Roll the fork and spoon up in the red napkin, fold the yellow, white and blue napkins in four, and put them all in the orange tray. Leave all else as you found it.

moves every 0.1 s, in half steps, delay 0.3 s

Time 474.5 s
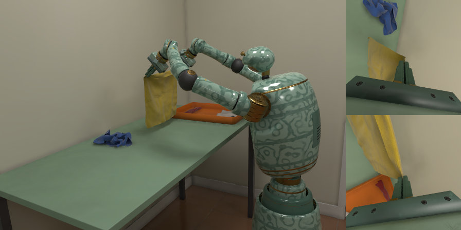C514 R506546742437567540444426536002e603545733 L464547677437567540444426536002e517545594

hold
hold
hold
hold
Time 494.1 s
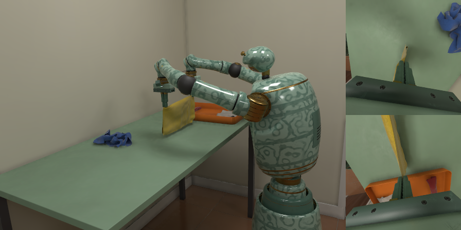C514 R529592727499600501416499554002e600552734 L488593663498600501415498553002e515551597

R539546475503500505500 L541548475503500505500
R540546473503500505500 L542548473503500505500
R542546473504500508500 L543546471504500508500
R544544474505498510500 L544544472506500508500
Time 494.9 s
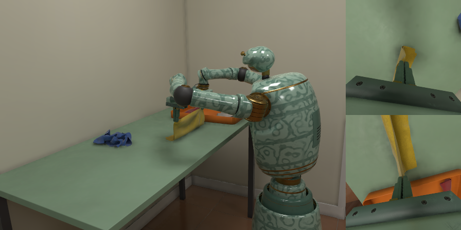C514 R544610718488599507416486553002e614561748 L503611653488599508416486553002e510560576

R555544465505500510500 L554546467505500510500
R558546464507500511500e519526512 L558546464507500511500
R553544466509500511500 L555544465507500511500
R547538471507500511500 L548538469507500511500
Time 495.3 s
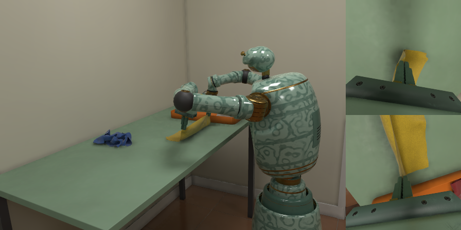C514 R555620711481597512418478552002e620565752 L513621647481597512418477552002e510565569

R537530476504500508500 L536530478504500508500
R526522483503500505500 L528524484503500505500
R518516489503500505500 L518516489503500505500
R513510492503500505500 L511510491
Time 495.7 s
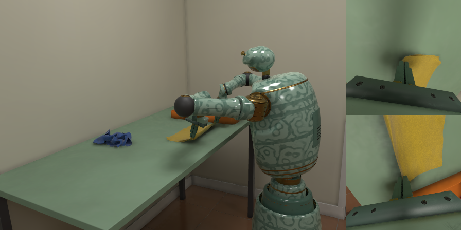C514 R565629705474595517420469551002e622570754 L523629640474595517420469551002e510569564

L506504495501500503500
hold
R500500500 L502500501
hold
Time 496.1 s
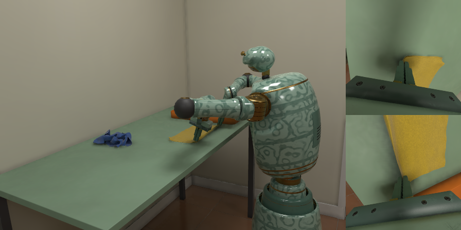C514 R567631703471594518421466551002e622571754 L526632639471594518420466550002e510570564

hold
hold
hold
R500500500
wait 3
R502498501500500500510 L501498498500500500510
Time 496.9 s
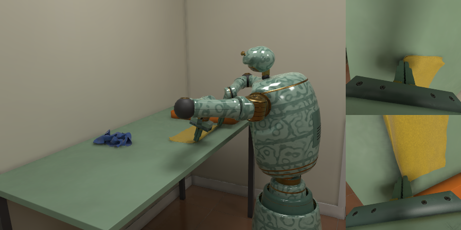C514 R567631703471594518421466551002e622571754 L526632639471594518420466550002e510570564

R502498501500500500508 L501498498500500500508
hold
hold
hold
hold
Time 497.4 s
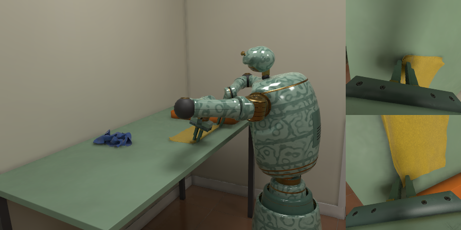C514 R567631703471594518421466551010e622571754 L526632639471594518420466550009e510570564

R501498498502500501508 L503500499500500500509
R503498499 L503498499
R508490496 L508490496
R513478493 L513476493
R514460490 L513460492
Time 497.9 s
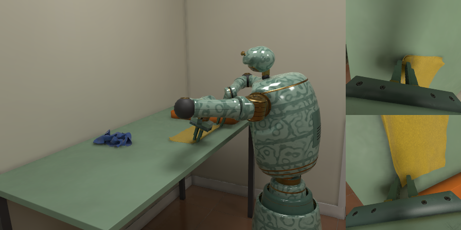C514 R567631703471594519421466550018e622571754 L526632638471594518420466550018e510570564

R511446491 L511446493
R508454494 L508454494
R504476499 L505476497
R500494500
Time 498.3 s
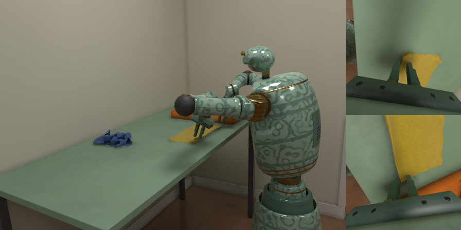C514 R570624702471594519421465550018e623565753 L528624637471594519421466550018e511565563

hold
hold
R496494492494514498505 L483492515494514498505
R490490486489528496509 L464486533489530496511
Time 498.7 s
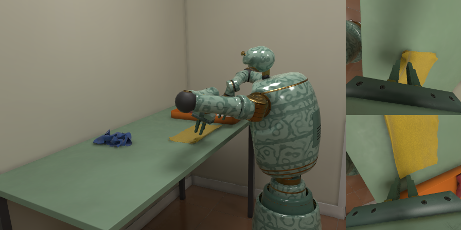C514 R570621702471594519421466550018e623562753 L529621637471594518420466550018e511563562

R486488485487536496500 L455484543487536494500
R486490483487536496504 L458484541489536496505
R487490481487534496500 L464484541489534496500
R485490481487534496505 L468486540489534496506
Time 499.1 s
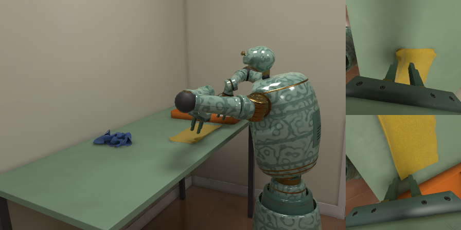C514 R568619699477596517432472568031e620559751 L521619644478596516431473567034e511564565

R485492481487534496500 L470490541489536496500
R483494480487534496504 L475492538487536496505
R484498478486536498500 L480494538487536496500
R484498478488536498503 L482494536489534496504
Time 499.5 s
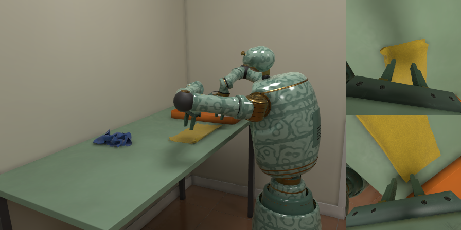C514 R564617695484598512450482585040e615555747 L515616652484598512451482585045e509564573

R483498476490534497500 L487496536492534498500
R481498475492534498503 L491498537495534496504
R481500475494534498500 L492500537497536497500
R482502478495536496504 L494500540497536497504
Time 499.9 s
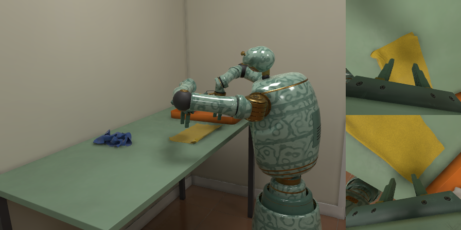C514 R561617690489599508473490596046e611553744 L511616660489599507473491596053e509565583

R481504475494534498500 L496500541496534499500
R479504473496534499503 L499500544496536499505
R479504473496534499500 L503502545496536499500
R477506472494536498503 L505502545497534497504
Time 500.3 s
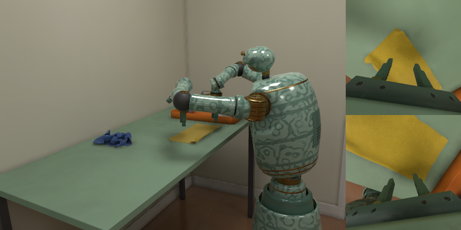C514 R557618686493600506496494600050e605550738 L510616668493600506495494600057e510568592

R477508472494536498500 L508502547497534497500
R478508470494534498503e470502474 L511504545497536497504
R477508468496534499500e471504472 L513504546496536499500
R477510468494534498503 L517508545496534499504
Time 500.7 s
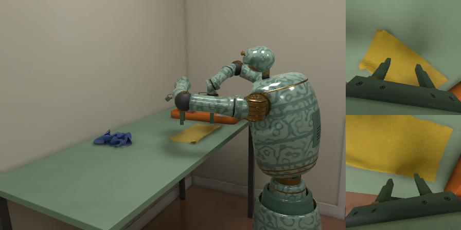C514 R552619680496600504522497598056e599548732 L511617677497600504521497598066e512571603

R474512469494534498500 L521508546497534497500
R476512469496534499500 L522508543497532497500
R486508479498520499500 L515504526498520499500
hold
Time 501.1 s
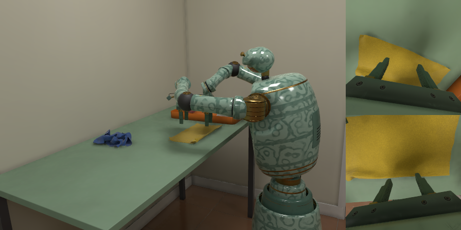C514 R546622673499600501546499589062e593549726 L514618687500600501546500589074e516574615

L502498501
R502498501500500500500
hold
hold
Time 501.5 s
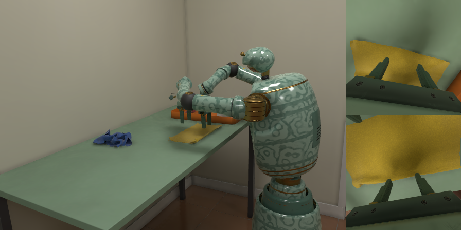C514 R544623671500600500554500584062e591549723 L516619691500600500553500585074e518574619

R501512498
R501526498
R501532498 L500500500
R503532499
R502530501
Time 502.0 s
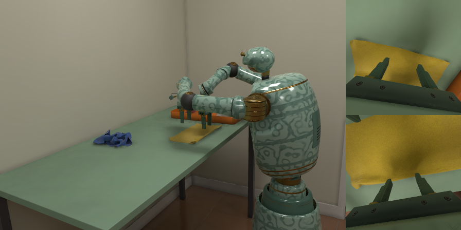C514 R544625671500600500553500584062e591551723 L516619690500600500553500585074e518574619

R500530500
R500522500
R503514499
R503508499
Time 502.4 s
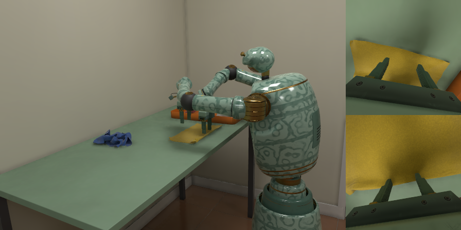C514 R544633671500600500553500585062e589555723 L516619691500600500553500585074e518574619

hold
R500502500
hold
hold
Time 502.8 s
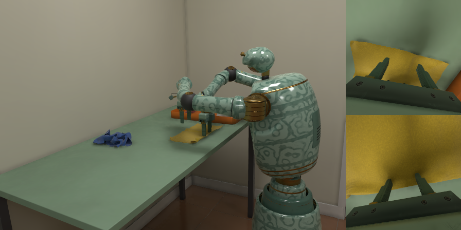C514 R544634671500600500553500585062e589556723 L516619691500600500553500585074e518574619

hold
R502502501500500500492
hold
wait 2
R500502500500500500493
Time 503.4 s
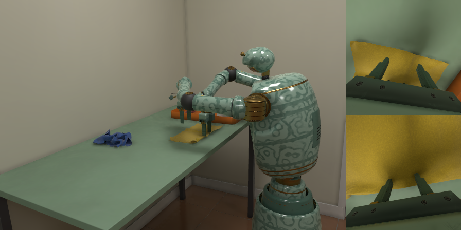C514 R544634671500600500553500585054e589556723 L516619691500600500553500585074e518575619

hold
hold
R502502501502500501493
hold
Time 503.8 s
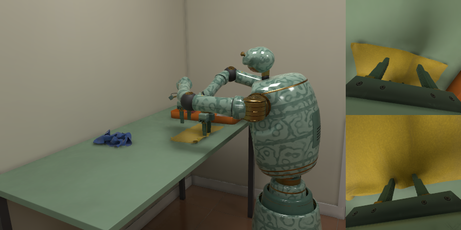C514 R544634671500600499553501585047e589556723 L516619691500600500553500585074e518574619

hold
R502502501501500498500
R502502501501500498493
hold
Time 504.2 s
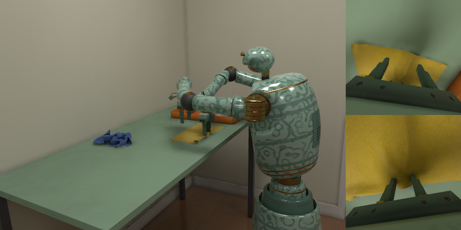C514 R544634671499600500554501584040e589556723 L516619691500600500553500585074e518574619

hold
hold
R500502500500500500493
hold
hold
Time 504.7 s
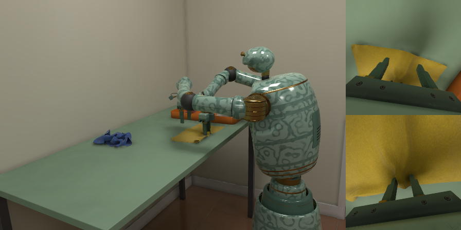C514 R544634671500600500554500584033e589556723 L516619691500600500553500585074e518574619

hold
R502502501500500500493
hold
hold
hold
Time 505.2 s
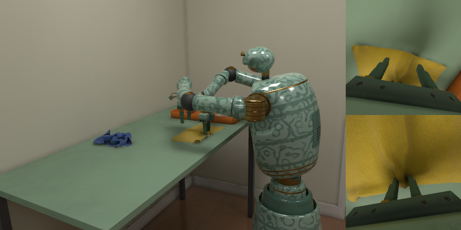C514 R544634671500600500554500584020e589556724 L516619691500600500553500585074e518574619

R501502498502500501493
hold
hold
hold
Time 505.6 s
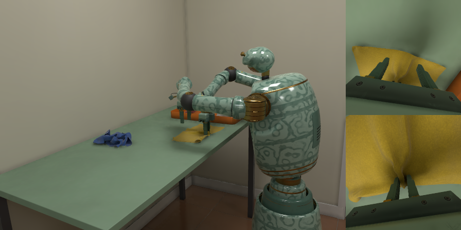C514 R544634671499600500554500584013e589556723 L516619691500600500553500585074e518574619

R502504501500500500495
hold
hold
hold
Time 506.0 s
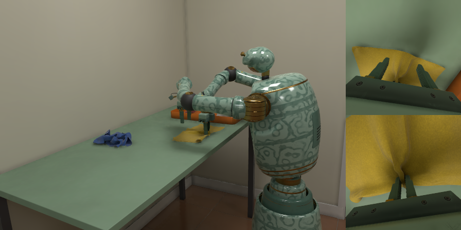C514 R544634671499600500554500584007e589556723 L516619690500600500553500585074e518574619

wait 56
R502496501 L503508499
R502490501 L503518497
R500484500500500500495 L504522495
R501480498 L502520492e497506491
R501480498 L502520492
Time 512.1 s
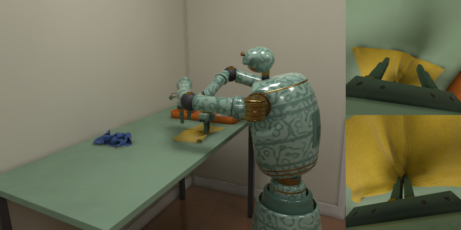C514 R544634671499600500554500584006e589555723 L516620690500600500553500585074e518576618

R501482498 L504520495
L503514497
hold
R502498501
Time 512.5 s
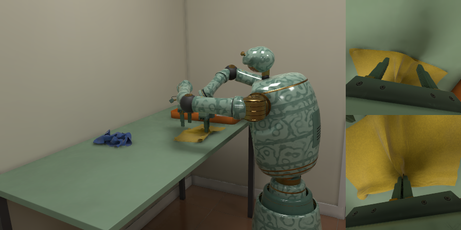C514 R544630671500600500554500584003e590553723 L517625689500600500553500585074e518578617

L502498501
L502502501
L511514497
L519528491
L515534492
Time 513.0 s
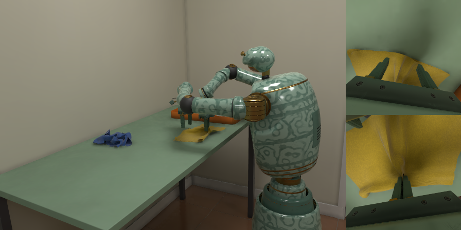C514 R544629671500600500554500584003e590553723 L517626689500600500553500585074e518578617

L507532498
L502524501
L501516498
L501508498
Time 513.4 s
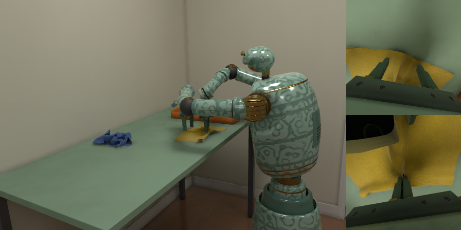C514 R544629671500600500554500584003e590553723 L519632688500600500553500585074e517582616

hold
hold
L500504500500500500490
L500504500500500500490
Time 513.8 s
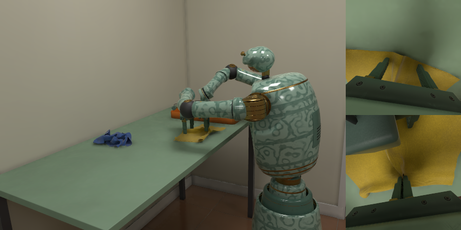C514 R544629671500600500554500584003e590553723 L519635688500600500553500585074e517584615

hold
hold
L501504498500500500494
hold
hold
